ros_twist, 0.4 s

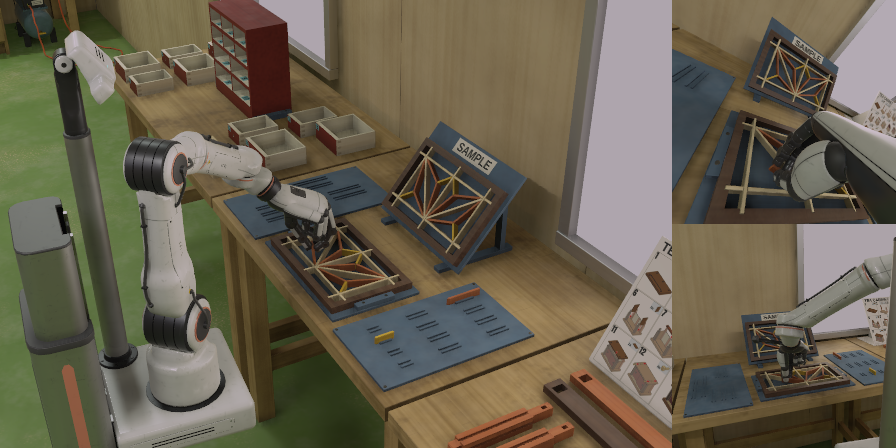R 457 276 38, 11 2 -99, 96 -28 10, 0, tips 21 56 175, 33 77 178, 8 77 177, -15 61 80, -31 60 72. Base. Camera -161 -1535 1233, 30 80 -51, 93 -36 -2

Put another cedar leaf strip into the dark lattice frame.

twist: {linear: {x: 0.000, y: 0.004, z: -0.020}, angular: {x: -0.12, y: 0.02, z: 0.00}}
gripper: {position: 0.000}
thumb: {thumb_x: -0.003, thumb_y: 0.000, thumb_z: 0.001}
index: {index_x: 0.000, index_y: 0.000, index_z: 0.000}
middle: {middle_x: 0.000, middle_y: 0.000, middle_z: 0.000}
ring: {ring_x: 0.000, ring_y: 0.000, ring_z: 0.000}
little: {little_x: 0.000, little_y: 0.000, little_z: 0.000}
cmd_vel: {linear: {x: 0.000, y: 0.000}, angular: {z: 0.000}}
